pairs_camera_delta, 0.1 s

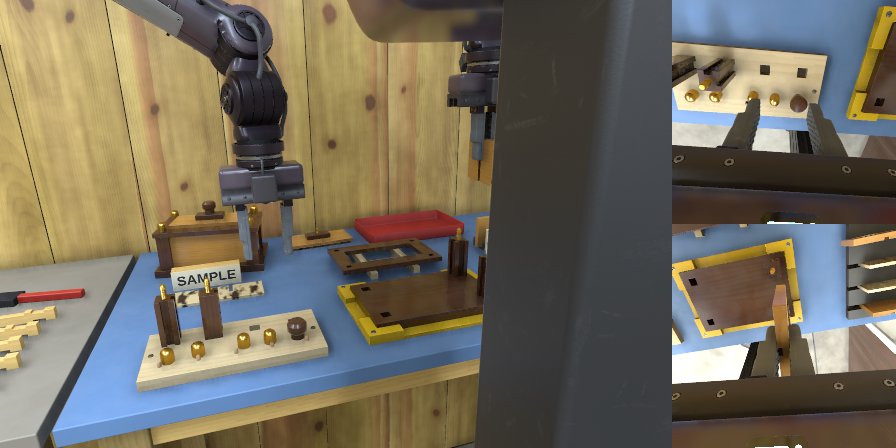R 239 -116 683, 4 96 29, 99 -9 15, 9. L -98 35 610, 4 96 29, 97 -11 23, 46. Base. Camera 351, -4 -96 -29

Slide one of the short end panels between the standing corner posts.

R: position x=-8 y=+36 z=+4 rotation rx=-0.1 ry=-4.4 rz=-0.9 grip=-9 | L: position x=-60 y=+12 z=-7 rotation rx=-0.1 ry=-0.1 rz=+0.2 | base forward=+0 left=+0 turn_left=+0.0
